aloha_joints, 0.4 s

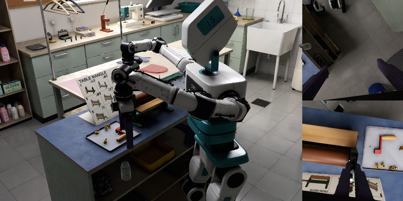R joints 129 62 -109 106 -69 100 -77, 407 -320 220, 0 0 -100, 87 49 0, 11. L joints 118 33 -96 64 108 -108 33, 537 257 290, 0 0 -100, 0 100 0, 128. Torso joints 397. Base. Camera 693 1234 922, -23 -87 -44, -96 27 -2
[2.065, 0.580, -1.682, 1.124, 1.881, -1.891, 0.573, 1.00, 2.258, 1.086, -1.910, 1.854, -1.197, 1.748, -1.337, 0.08, 0.397, 0.000, 0.000, 0.000]

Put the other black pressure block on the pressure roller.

[2.065, 0.580, -1.682, 1.124, 1.881, -1.891, 0.573, 1.00, 2.245, 1.094, -1.913, 1.867, -1.208, 1.735, -1.334, 0.00, 0.397, 0.000, 0.000, 0.000]
